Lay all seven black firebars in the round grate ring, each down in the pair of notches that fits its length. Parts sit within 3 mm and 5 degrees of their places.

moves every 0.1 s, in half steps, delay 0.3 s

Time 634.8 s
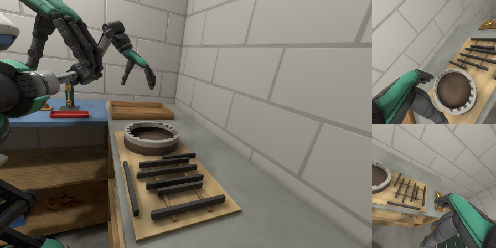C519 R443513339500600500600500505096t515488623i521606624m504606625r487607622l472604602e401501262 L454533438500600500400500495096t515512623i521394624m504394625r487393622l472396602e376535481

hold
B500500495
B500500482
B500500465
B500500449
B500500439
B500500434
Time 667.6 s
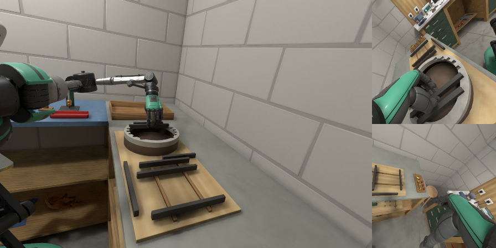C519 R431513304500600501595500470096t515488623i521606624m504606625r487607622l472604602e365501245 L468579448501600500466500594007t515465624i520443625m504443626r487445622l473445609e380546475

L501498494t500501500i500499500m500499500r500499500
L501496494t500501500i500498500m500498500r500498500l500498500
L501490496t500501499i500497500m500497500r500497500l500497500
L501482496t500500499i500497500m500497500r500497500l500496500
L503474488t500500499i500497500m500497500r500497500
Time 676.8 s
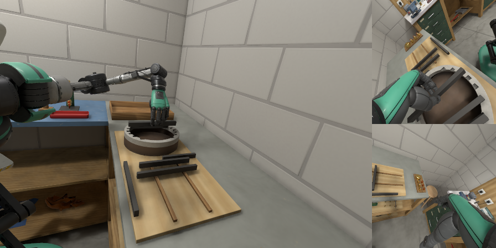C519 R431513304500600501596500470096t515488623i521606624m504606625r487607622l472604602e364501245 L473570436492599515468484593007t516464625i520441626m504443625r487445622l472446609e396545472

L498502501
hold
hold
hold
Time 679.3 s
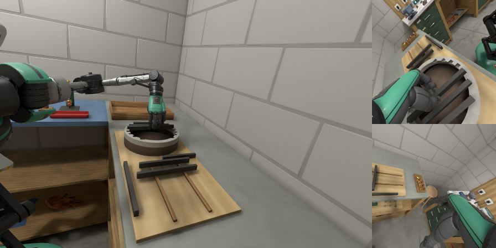C519 R431513304500600501596500470096t515488623i521606624m504606625r487607622l472604602e365501245 L471578442496599511472489595007t516465625i521442626m505444625r488446621l472446609e389546474

hold
L500500498t498487496i500507498m500504498
L501500496t499496499i500502499m500501499r500501500
L499498496t500501500i500499500m500499500r500499500l500499500
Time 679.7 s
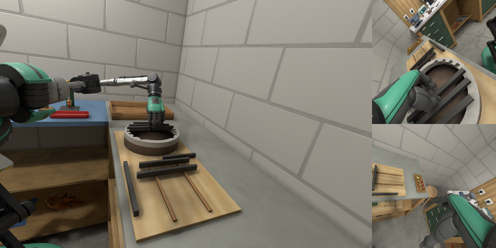C519 R431513304500600501595500470096t515488623i521606624m504606625r487607622l472604602e365501245 L471579442500600502472498596007t516464625i521442626m505444625r487446621l472446609e386546474

L499496496t500501500i500498500m500498500r500498500l500498500
L501490496t500501499i500498500m500498500r500497500l500497500
L501482496t500501499i500497500m500497500r500497500l500497500
L500472492500502498500t500502499i500496500m500496500r500496500l500496500
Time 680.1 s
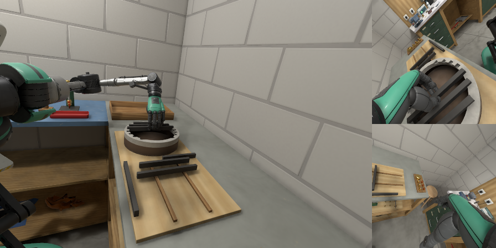C519 R431513304500600501596500470096t515488623i521606624m504606625r487607622l472604602e365501245 L471579442500600502471498596010t516467625i521441626m505443625r487445621l472446609e386546474

L500466484500508500500m500498500
L500470469502516500500t500503500i500497500m500496501r500493500l500493500
L500480452502524500500l500492500
L499490440500532500500
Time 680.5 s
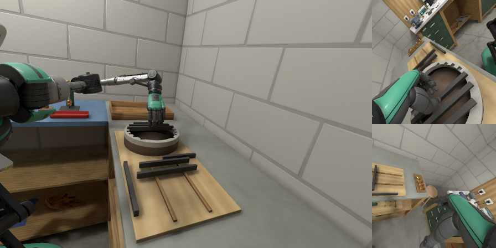C519 R431513304500600501595500470096t515488623i521606624m504606625r487607622l472604602e365501245 L471574440501600502473498596016t516469624i521437626m505439625r487441621l472441609e387546474

L499498432500536502500t499500500m499499500
L499502430500536500500
L499504430500538500500
L499506430500538500500
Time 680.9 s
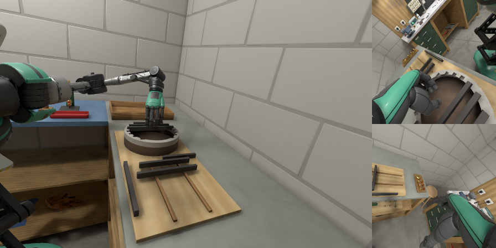C519 R431513304500600501595500470096t515488623i521606624m504606625r487607622l472604602e365501245 L471571430501600502492498600021t516471624i521435626m505436626r487435621l472433609e394545472

L501510430500536502500
L501512430500536502500
L499512430500536500500
L499512430500538500500e550494467
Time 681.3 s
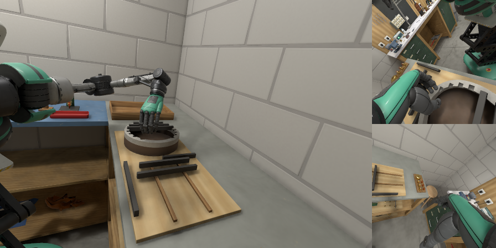C519 R431513304500600501595500470096t515488623i521606624m504606625r487607622l472604602e365501245 L471572414501600503520497598021t515471624i521435626m504436625r487435621l472433609e404545468

L499512430498538500500
L501512430498536501500
L499514430500536502500
L499514430500536500500
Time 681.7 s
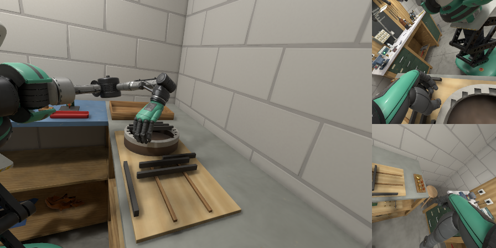C519 R431513304500600500596500470096t515488623i521606624m504606625r487607622l472604602e365501245 L471575399501600503546497589021t515471624i521435626m504436625r487435621l472433609e415545462

L499514430498536500500
L501514430498536501500
L501514430498536501500e545498437
L501514432498536500500
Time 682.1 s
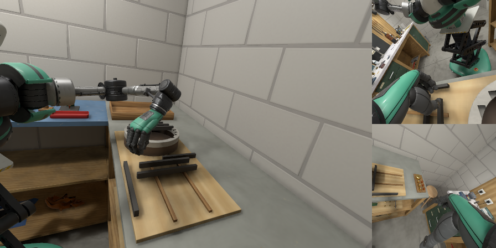C519 R431513304500600500595500470096t515488623i521606624m504606625r487607622l472604602e365501245 L471578384501600502569498573021t515471624i521435626m504436625r487435621l472433609e427545452

L500514436498534500500
L498516444500528500500
L499514456500522500500
L501514473498514500500
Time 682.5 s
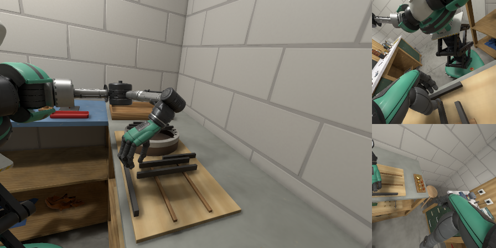C519 R431513304500600500596500470096t515488623i521606624m504606625r487607622l472604602e365501245 L471581369501600500586499552021t515471624i521435626m504436625r487435621l472433609e436545439

L501512488498506500500
L499508498500502500500
hold
hold
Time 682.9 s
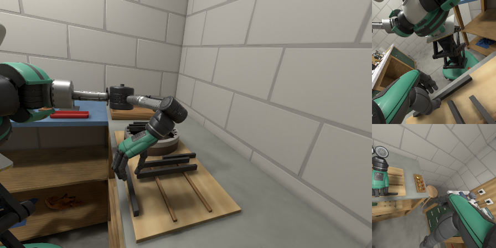C519 R431513304500600501596500470096t515488623i521606624m504606625r487607622l472604602e365501245 L471584361500600499592500539021t515471624i521435626m504436625r487435621l472433609e441547428

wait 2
L500508500
L499518498502502499500
L499524498
L500524500
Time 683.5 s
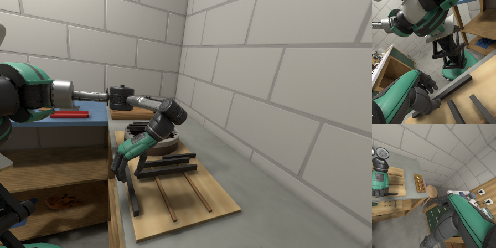C519 R431513304500600501595500470096t515488623i521606624m504606625r487607622l472604602e364501245 L471585361500600500592500539021t515471624i521435626m504436625r487435621l472433609e441547428

L500520502
L500514500
L500508500
hold
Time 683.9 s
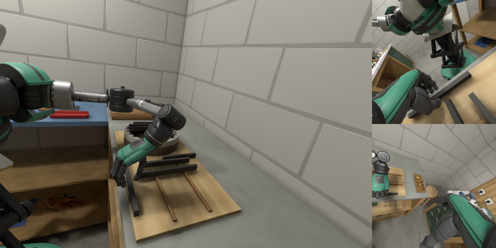C519 R431513304500600501595500470096t515488623i521606624m504606625r487607622l472604602e364501245 L471590360501600501593499538021t515471624i521435626m504436625r487435621l472433609e441549428

hold
Lt500497500i500504500m500503500r500502500l500503500
Lt500495500i500507500m500505500r500505500l500505500
Lt500495500i500507500m500505500l500505500
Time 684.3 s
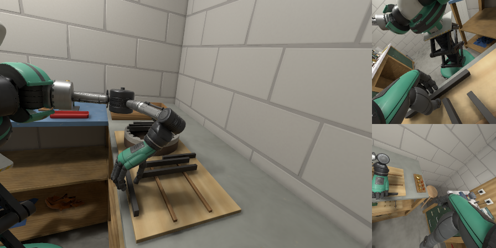C519 R431513304500600501595500470096t515488623i521606624m504606625r487607622l472604602e364501245 L471592360501600501593499538021t515471624i521435626m504436625r487435621l472433609e441550428

Lt500495500i500507499m500505500r500505500l500505500
Lt500496500i500502499m500505500r500505500l500505500
Lt500501500m500506500r500505500l500506500
Lt500496499i500504499m500501499r500507500l500506500
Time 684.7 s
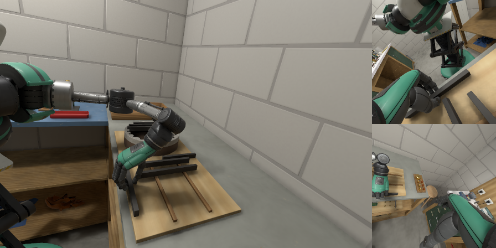C519 R431513304500600501596500470096t515488623i521606624m504606625r487607622l472604602e364501245 L471592360501600501593499538011t515467624i521441626m504441625r487440621l472438609e441550428

Lt501489496i499507498m501502498r500505500
Lt502482494i499509497m501502498r500502499
Lt502482494m500503498r501503499
L498498500i500509497
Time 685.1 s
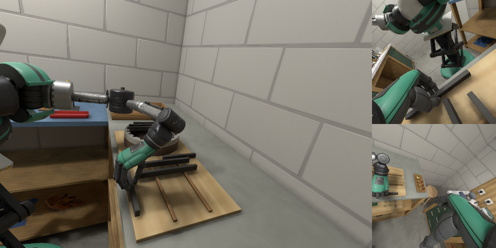C519 R431513304500600501596500470096t515488623i521606624m504606625r487607622l472604602e364501245 L471592360501600501593499538009t515467625i521443625m504443626r487445622l472445609e441550428

L498490500r501503499e500490502
L498478500
L499460504500496500500
L499448512500492500500
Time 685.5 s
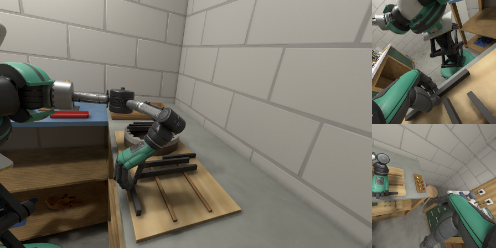C519 R431513304500600501596500470096t515488623i521606624m504606625r487607622l472604602e365501245 L471592361501600501593499538007t515466624i521443625m504444625r488445622l472446609e441550428

L500446531502484500500
L500454548501474502500
L502464558503466503500
L502472565504464501500e469488558
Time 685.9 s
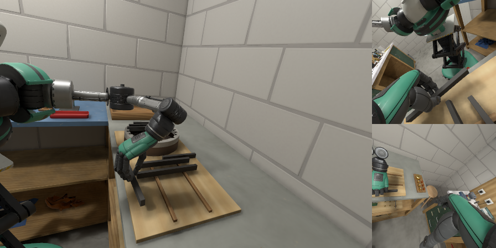C519 R431513304500600501596500470096t515488623i521606624m504606625r487607622l472604602e365501245 L471584362501600501591499541007t516465624i522443626m504444625r488445622l472446609e441547429

L502476566504462501500t500484494m501502499e464488559
L500478566506462501500e461492556
L500480564506462501500
L502484565506462500500
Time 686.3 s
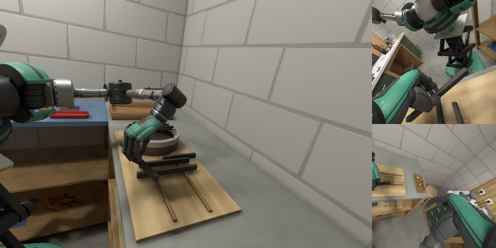C519 R431513304500600501596501470096t515488623i521606624m504606625r487607622l472604602e365501245 L472577375499600503578499563007t516465624i522443626m504444625r488445622l472446609e436545440

L502486565504462499500
L502486565504464499500
L500486564506464500500
L500486564506462500500
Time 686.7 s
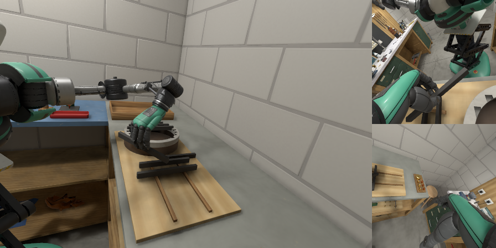C519 R431513304500600501596500470096t515488623i521606624m504606625r487607622l472604602e364501245 L472574389497600507557496582007t516465624i522443626m505443625r488445622l472446609e427544451

L502486565506462500500
L502488566507464498500
L500488564507464498500
L500488564507462498500t499485495i499511496m500502500r500504498
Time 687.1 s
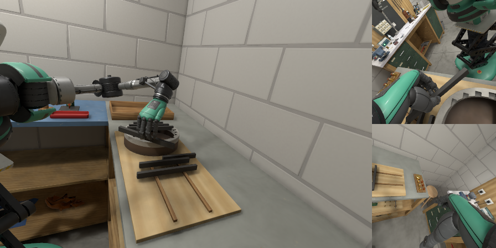C519 R431513304500600501596500470096t515488623i521606624m504606625r487607622l472604602e364501245 L473572404495599509532493595007t516465624i522443626m505443625r488445622l472446609e418544460

L502490565507462498500
L502492565507464498500
L500494564507464498500
L501496560507466498500
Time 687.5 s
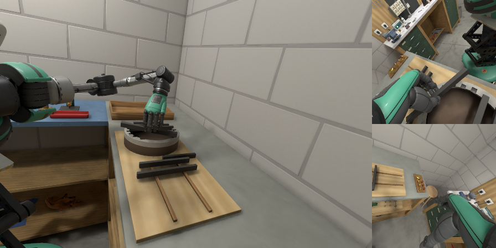C519 R431513304500600501596500470096t515488623i521606624m504606625r487607622l472604602e364501245 L473570418494599512504488599007t516465624i522443626m504443625r487446622l472446609e409544466

L501502552507470498500
L500506539505476497500
L500510525503486497500
L499512510502494499500
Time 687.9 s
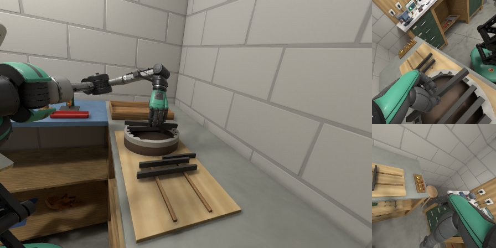C519 R431513304500600501596500470096t515488623i521606624m504606625r487607622l472604602e364501245 L473570431491599515479484596007t516466624i522443626m504443625r487446622l472446609e401545470

L500506502
L498500500
hold
hold
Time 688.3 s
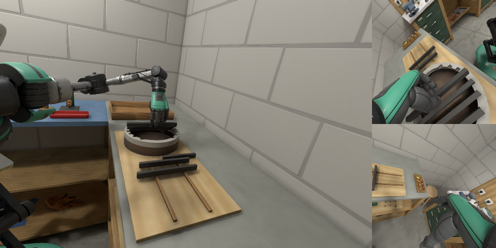C519 R431513304500600501595500470096t515488623i521606624m504606625r487607622l472604602e364501245 L474572436491598516469482593007t516466624i522443626m504443625r487446622l472446609e397545472

hold
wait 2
L499504496503498497500
L500514494507496496500
L499516498
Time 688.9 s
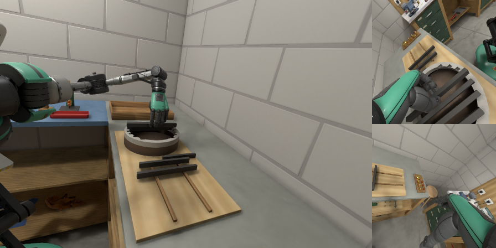C519 R431513304500600501596500470096t515488623i521606624m504606625r487607622l472604602e364501245 L473573436491598516469482593007t516466624i522443626m504443625r487446622l472446609e396545472

L498510500
L498508500
L500506500
L502502500
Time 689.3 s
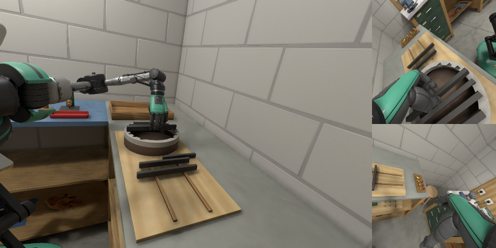C519 R431513304500600501596500470096t515488623i521606624m504606625r487607622l472604602e364501245 L473576436492598519467479592007t516466624i522443626m504443625r487446622l472446609e395545472

L502502499
L503500497
L503500495
L501498494495500497500
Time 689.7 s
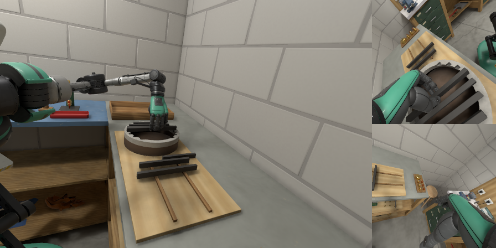C519 R431513304500600501595500470096t515488623i521606624m504606625r487607622l472604602e364501245 L474577436493598519467480592007t515465624i522443626m504443625r487446622l472446609e395545472

L499498498489500493500t499485495m500501500r501504498e486508507
L498500501482500491500
L497502505478500490500
L494502507478500490500
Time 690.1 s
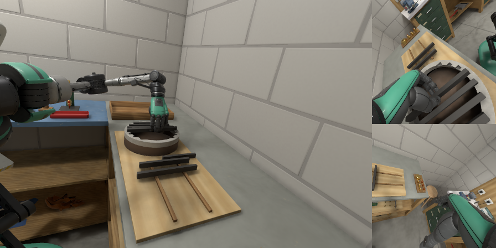C519 R431513304500600501596500470096t515488623i521606624m504606625r487607622l472604602e364501245 L474578435494598517467482593007t515466624i522443626m504444625r487446622l472446609e395545472

L495502505482500491500
L497500503489500495500
hold
hold
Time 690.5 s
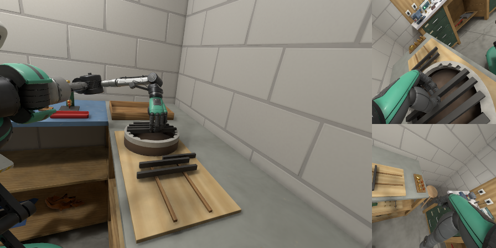C519 R431513304500600501595500470096t515488623i521606624m504606625r487607622l472604602e365501246 L474579436501600502466499594007t515466624i522444626m504444626r488446621l472446609e389547474

L500500498t499488496i499507497r500502499
Lt500496499i500503499m500500499r500501500
L499500496t500501500i500499500m500499500r500499500l500499500
L501498494t500501500i500499500m500498500r500498500l500498500
L501490496t500501500i500498500m500497501r500498500l500497500
L501482496t500501499i500497500m500497500r500497500l500497500
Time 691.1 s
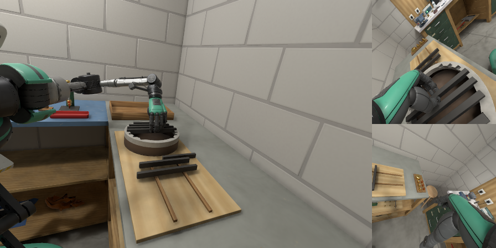C519 R431513304500600501596500470096t515488623i521606624m504606625r487607622l472604602e365501245 L474579436502600499466502594008t515467625i522443625m504444625r488446622l472446609e387547474

L502474490t500502499i500496500m500496500r500496500l500496500
L507470479t500500499m500498500r500498500l500498500
L517474459502498500500t500502500i500495500m500495500r500493500l500493500
L528482439t500501500l500492500
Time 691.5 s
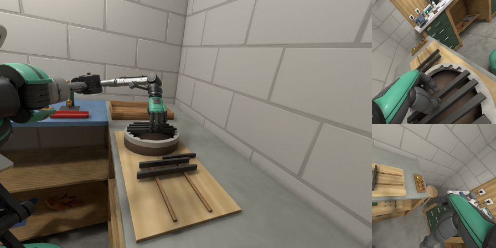C519 R431513304500600501596500470096t515488623i521606624m504606625r487607622l472604602e365501245 L474577435502600499466502594014t515471625i522441625m504441626r488444622l472444609e388547474

L535492418500498500500i499497500r500495500l500493500
L540496407500496500500i499499500
L542500401500496502500t500499500
L542504401500496502500l501499500e568490470
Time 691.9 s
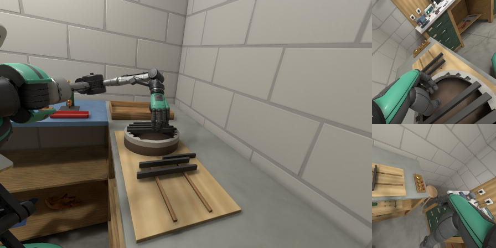C519 R431513304500600501595500470096t515488623i521606624m504606625r487607622l472604602e365501245 L478572426502600499466501594021t515472624i522436625m504436626r488437621l472436609e394546472

L542508401500496500500e563490464
L541510403500496498500m500501500e564490459
L540518407500496500500e561494456
L539524413500496500500
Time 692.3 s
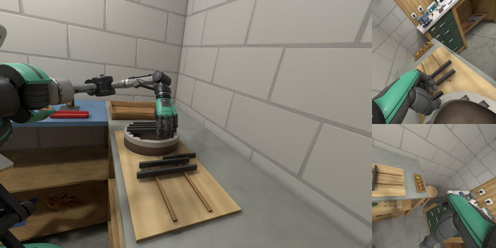C519 R431513304500600500596500470096t515488623i521606624m504606625r487607622l472604602e365501245 L486572406500600500463500593021t515471624i521435625m504435626r488435622l472433609e408545466

L530534431
L520540454500498500500
L510532478
L504522493
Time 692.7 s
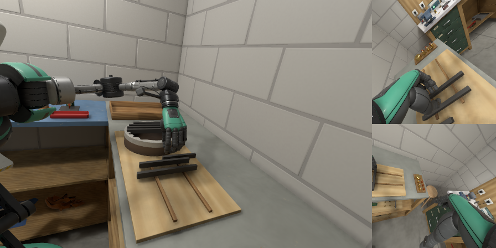C519 R431513304500600501596500470096t515488623i521606624m504606625r487607622l472604602e364501245 L495576386500600500461499592020t515471624i521435625m504436626r488435622l473433609e421543457

L500512500
hold
hold
hold
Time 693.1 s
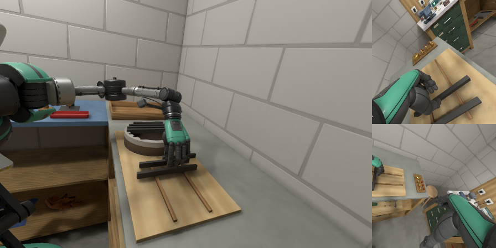C519 R431513304500600501596500470096t515488623i521606624m504606625r487607622l472604602e365501245 L498582379499600501460499592020t515471624i521435625m504436626r488435622l473433609e425545453

hold
L500508500
L502518500
L502526500
L500526500499500498500
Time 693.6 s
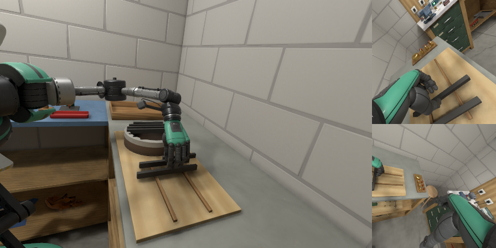C519 R431513304500600501595500470096t515488623i521606624m504606625r487607622l472604602e364501245 L498583379500600501460499592020t515471624i521435625m504436626r488435622l473433609e425545453

L498520500
L498512500
L500506500
hold
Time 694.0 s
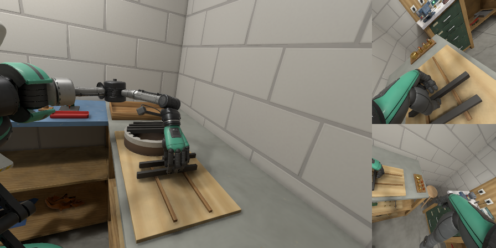C519 R431513304500600501595500470096t515488623i521606624m504606625r487607622l472604602e364501245 L498589379501600500460500592020t515471624i521435625m504436626r488435622l473433609e425547454

hold
Lt500498500i500503500m500503500r500503500l500503500
Lt500496500i500505500m500506500r500505500l500505500
Li500505500r500505500l500505500
Lt500496501i500505500m500506500r500505500l500505500
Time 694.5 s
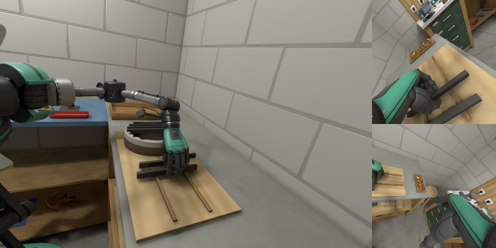C519 R431513304500600501595500470096t515488623i521606624m504606625r487607622l472604602e364501245 L499590379501600500460500592020t515471624i521435625m504436626r488435622l473433609e425547454

Lt500497501i500505500m500506500r500505500l500505500
Lt500496500i500506500m500501499r500505500l500505500
Lt500495498i500502499m500502498r500506500l500506500
Lt501489496i500504498m500503498r500501499
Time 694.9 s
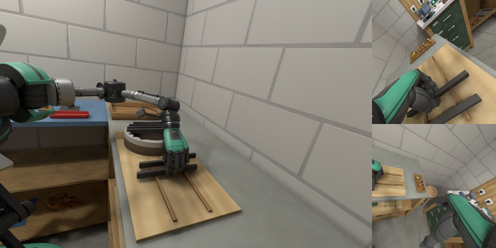C519 R431513304500600501595500470096t515488623i521606624m504606625r487607622l472604602e364501245 L498590379501600500460500592011t515467624i521440626m504441626r488441622l473438609e425547454

Lt501483494i499507497m500505498r500503499
Lt501482494
Li499508497r501502499l500501500
L500490500r501503499
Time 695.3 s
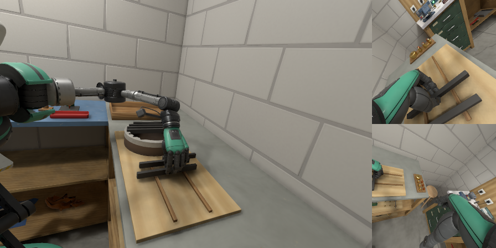C519 R431513304500600501596500470096t515488623i521606624m504606625r487607622l472604602e364501245 L498590379501600500460500592008t515466625i521443626m504443625r487445622l472445609e425547454

L498478501
L493460511500500500500i500509497r500502499
L487446528502500500500
L476440552505502503500
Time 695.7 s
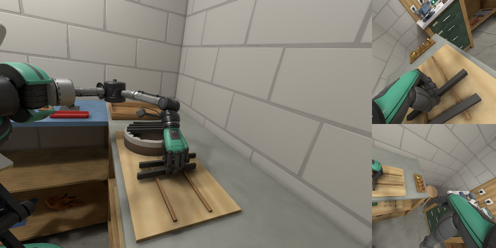C519 R431513304500600501596500470096t515488623i521606624m504606625r487607622l472604602e365501245 L498590379501600500460500592007t516465624i520442626m504443625r488445622l472447609e425547454

L466446576507504504500
L461454589507504504500
L457464594509504506500
L457470596509506506500
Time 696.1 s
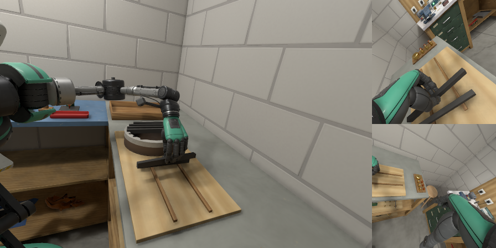C519 R431513304500600501595500470096t515488623i521606624m504606625r487607622l472604602e364501245 L496580385499600502460498592007t516465624i521442626m504443625r487445621l472447609e422545457

L457474596509506506500t500485494i500510496
L457476596511506507500
L458482592511504507500
L465492580507504506500
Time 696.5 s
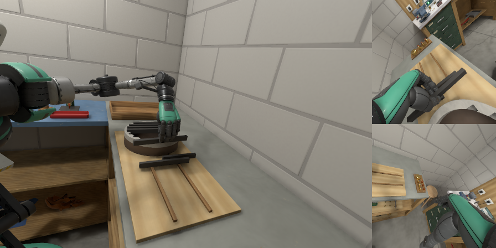C519 R431513304500600501596500470096t515488623i521606624m504606625r487607622l472604602e364501245 L487573405496600507464492593007t516465624i521442626m504443625r487445621l472447609e412544464

L472502561505504503500
L484510537505502503500
L492512516
L497508503
